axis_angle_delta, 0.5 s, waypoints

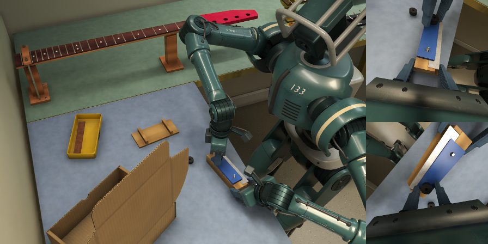R 363 48 57, 0 0 -100, 50 87 0, 37. L 329 161 23, 12 -74 -66, -98 -21 6, 57. Base. Camera 772 829 1116, -24 -66 -72, -94 35 -1

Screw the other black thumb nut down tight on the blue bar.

right position: 0.9 -0.6 1.4; rotation: 0.02 -0.01 1.00 1.6; gripper: 4.3
left position: 0.0 0.0 -0.3; rotation: 0.63 -0.72 0.29 0.7; gripper: 5.4
base: 0.0 0.0 0.0
